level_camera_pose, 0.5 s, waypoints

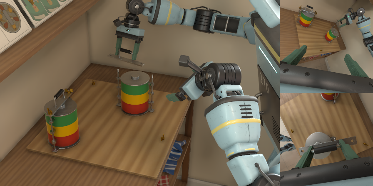R -59 802 1607, -19 94 -29, -85 -1 53, 73. L 131 636 1079, -37 55 75, 68 -38 62, 110. Base. Camera 1074, 0 53 85, 100 0 0
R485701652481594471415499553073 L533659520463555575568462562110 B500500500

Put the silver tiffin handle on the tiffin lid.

R497707653489594468405500532063
